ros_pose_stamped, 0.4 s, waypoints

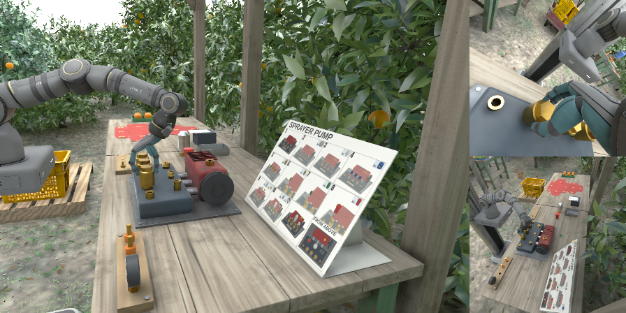R 472 -177 118, 10 -5 -99, -92 37 -11, 40, tips 13 12 105, 20 64 105, 5 64 106. Base. Camera 396 -1092 412, 35 90 -27, 93 -36 3
pose: {position: {x: 0.4718, y: -0.1768, z: 0.1175}, orientation: {x: -0.557, y: 0.829, z: -0.046, w: 0.028}}
gripper: {position: 0.0401}
thumb: {thumb_x: 0.0133, thumb_y: 0.0116, thumb_z: 0.1045}
index: {index_x: 0.0204, index_y: 0.0644, index_z: 0.1054}
middle: {middle_x: 0.0048, middle_y: 0.0643, middle_z: 0.1057}
base: {forward: 0.0000, left: 0.0000, turn_left: 0.000}

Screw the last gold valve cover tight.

pose: {position: {x: 0.4722, y: -0.1781, z: 0.1176}, orientation: {x: -0.793, y: 0.607, z: -0.037, w: 0.039}}
gripper: {position: 0.0521}
thumb: {thumb_x: 0.0130, thumb_y: 0.0049, thumb_z: 0.1045}
index: {index_x: 0.0204, index_y: 0.0731, index_z: 0.1055}
middle: {middle_x: 0.0048, middle_y: 0.0731, middle_z: 0.1058}
base: {forward: -0.0001, left: 0.0000, turn_left: 0.000}
